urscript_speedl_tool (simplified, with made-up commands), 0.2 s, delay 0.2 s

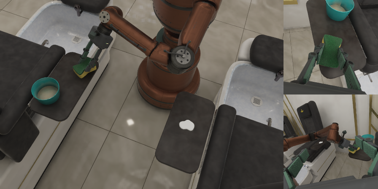R -141 718 1123, 23 15 -96, -97 3 -23, 138. L -214 1004 776, -49 76 -43, -66 0 75, 44. Camera 1056, 4 85 52, 100 -5 0

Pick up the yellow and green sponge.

right: speedl(in_tool([0.000, 0.000, 0.000, 0.00, 0.00, 0.00]), a=5)
right: rq_move(0)
left: speedl(in_tool([0.001, -0.212, -0.095, 0.12, 0.04, -0.12]), a=5)
left: rq_move(177)
